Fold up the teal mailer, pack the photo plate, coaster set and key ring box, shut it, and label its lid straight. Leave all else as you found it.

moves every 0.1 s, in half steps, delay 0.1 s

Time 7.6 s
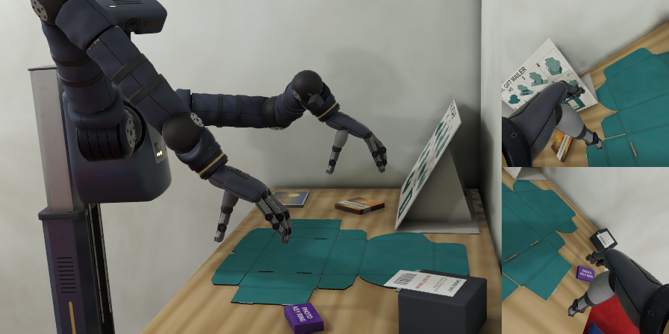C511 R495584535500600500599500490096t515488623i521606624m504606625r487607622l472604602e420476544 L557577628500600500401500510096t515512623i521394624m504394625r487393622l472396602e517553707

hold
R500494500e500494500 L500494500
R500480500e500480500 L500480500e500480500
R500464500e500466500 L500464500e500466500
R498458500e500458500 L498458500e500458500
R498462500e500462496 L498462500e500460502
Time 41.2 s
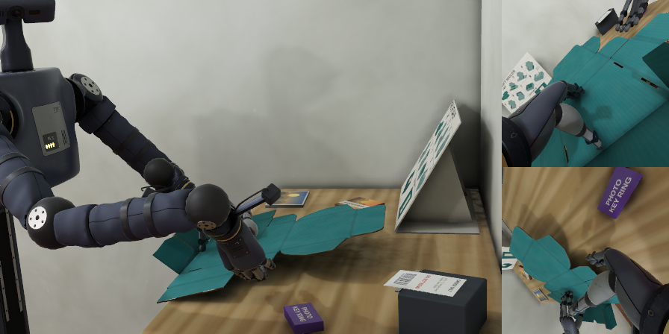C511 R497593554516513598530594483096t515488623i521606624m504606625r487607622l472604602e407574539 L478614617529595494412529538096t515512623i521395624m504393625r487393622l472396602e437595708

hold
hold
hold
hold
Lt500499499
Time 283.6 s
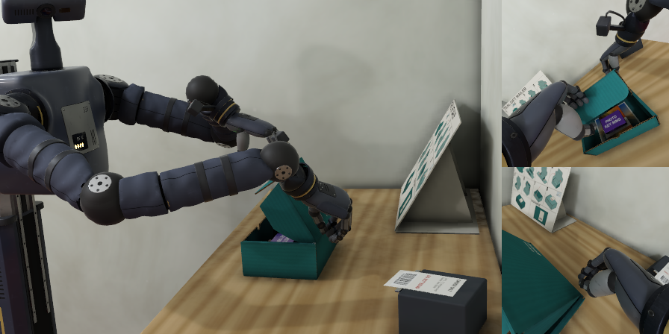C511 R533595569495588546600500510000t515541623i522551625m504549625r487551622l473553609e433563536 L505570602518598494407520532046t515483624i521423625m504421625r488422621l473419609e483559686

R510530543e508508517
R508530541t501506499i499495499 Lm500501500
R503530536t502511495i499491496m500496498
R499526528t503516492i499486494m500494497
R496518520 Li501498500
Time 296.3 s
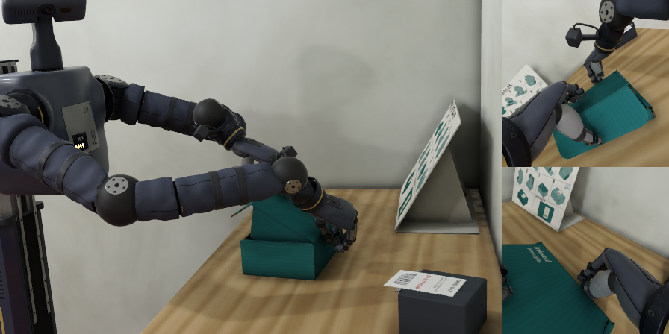C511 R537604581495588547599500510000t513542622i522549625m504550625r487551622l473553609e437566544 L505584602514599495408515535089t516507624i521404626m504404626r487403622l473405607e483559692

L496504502500500502500t499505499i500495500m500495500r500495500l500495497e502494502
L496504502500500502500t500502499
L496504502500500502500t500503499i500496499m500495500r500495500l500497499
L496504500500500502500t501500500r500497500l500499500
L496504500502500502500t501498501l500499500
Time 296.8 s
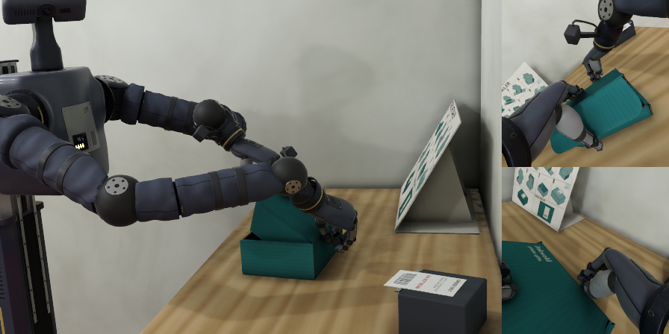C511 R537604581495588547599500510000t513542622i522549625m504550625r487551622l473553609e437567544 L504585603512599495407513535096t514515622i521397625m504396625r487396622l472398603e483559693

Lt500495502i500501501m500501500r500506500l500502501
L498502500t500491502i500503501m500503500l500503502
Ri500501500 Lt500492502i500504501
Lt500491503i500507502m500507501r500501500l500503501
Rt501501500 L500502500498500500500t500494502i500505501m500505500l500502501
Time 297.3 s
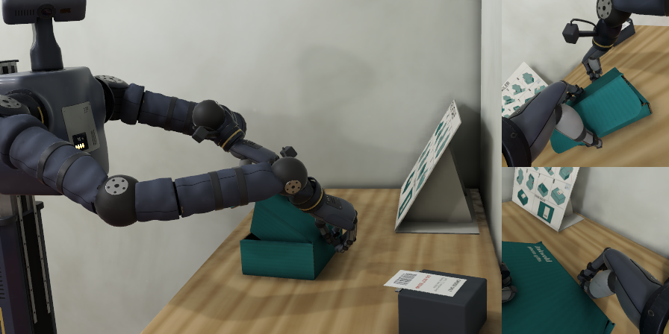C511 R537604581495588547599500510000t513541622i522549625m504550625r487551622l473553609e437567544 L504585603512599496407513535096t515511623i521396625m504395625r487399621l473402605e483559693

L502508502495502490500t500498500i500501500m500501500l500498499
Rt501501500 L502514502492504479500t500493502i500503501l499498499
L504516500490502475500t500489503i500505502m500502501
L508514499490500477500i500506501m500503500r500501500
L510512497492500479500t499492501i500506501
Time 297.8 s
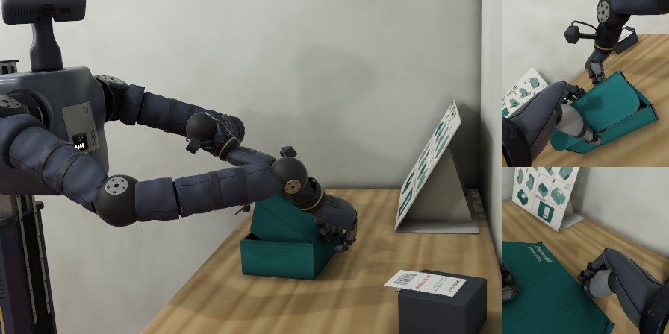C511 R537604581495588547599500510000t513542622i522548625m504550625r487551622l473553609e437567544 L505587603527596489411529535093t515506625i521398626m504397626r487400622l473404607e482562696

L510512497492500481500r500501500
L510512497492500483500i500501500r500501500
Ri500502501 L510512497492500483500t499494501
L510512497494500482500t499493501i500500499m500501500r500502500l500499499
L510508499495500484500t500492501i500501499
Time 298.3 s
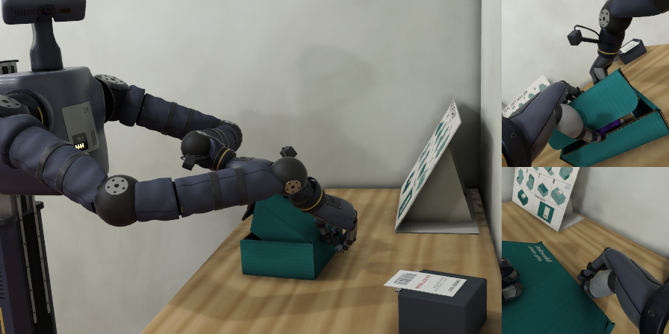C511 R537604581495588547599500510000t513542622i522549625m504550625r487551622l473553609e437567544 L508589601544588482418548532085t515502625i521405627m504399625r487401621l473405607e480566698

L508506499495500486500t500492501i500501500r500502500e497506506
L508506499495500486500t500492501i500501500m500502501r500502500l499497499e496504504
Lt500492501i500502500r500502500
L504504500498500496500t499492500i500501499m500502500r500502500
Lt499492500i500502499r500502500
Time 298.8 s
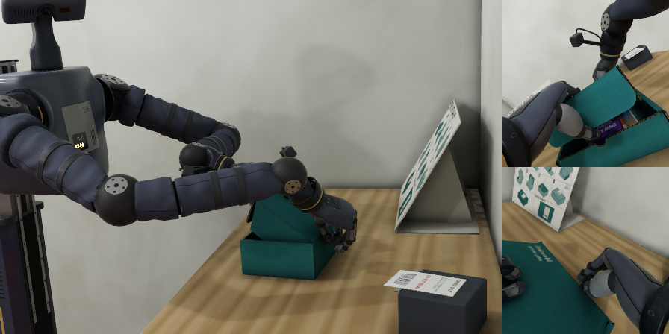C511 R537604581495588547599500510000t513542622i522550626m504550625r487551622l473553609e437566544 L509590601553582478424557530076t515496626i521408628m504402626r487404621l473404607e479568699

Lt499491500i500503499m500502500r500502500
Rt500501500i500499500 L502502500t500490500i500505499m500503500r500503500l500501501
L500502500502500502500t500491500i500508499m500503500r500503500l500502501
L498500502t500490499i500512500m500504500r500503500l500503501
L496498502500500502500t500488499i500515500m500505500r500504500l500503501
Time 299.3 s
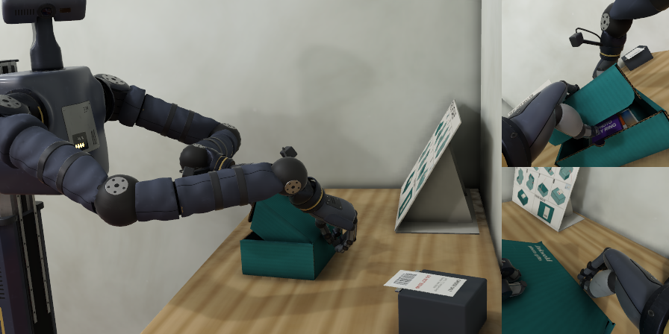C511 R537604581495588547599500510000t513542622i522550626m504550625r487551622l473553609e437567544 L509590601553582479424557530068t515489626i521407626m504405626r487408621l473405607e478569699

L494500503t500487498i500517499m500506499r500505500l500503501
L494504503t500485498i500519499m500508500r500506500l500504501
L496508502t501483497i499521499m500509500r500506501l500506501
Ri499498500 L496510502t501481497i499522498m500510500r500506501l500506501
L494512503500500502500t501480496i499523498m500510499r500506500
